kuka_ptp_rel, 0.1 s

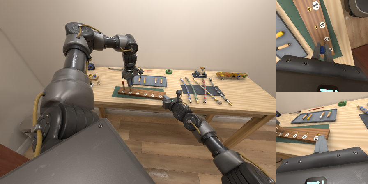R joints 60 -21 -80 49 -10 -14 -122, 593 354 33, 45 83 -33, 88 -47 0, 0. L joints 128 63 -142 91 -73 16 -152, 462 570 74, 0 0 -100, -100 -10 0, 13. Torso joints 650. Camera 103 64 535, 49 58 -65, 76 -64 0

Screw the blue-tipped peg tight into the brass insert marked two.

L: GRIP(8.9)
